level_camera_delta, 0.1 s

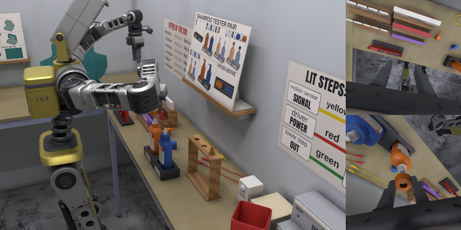R -77 557 1295, 6 95 29, -98 0 21, 34. L -182 441 1667, 0 100 0, 41 0 -91, 48. Base. Camera 793, 0 41 91, 100 0 0

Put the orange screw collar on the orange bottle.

R500505500500500500488 L500500500
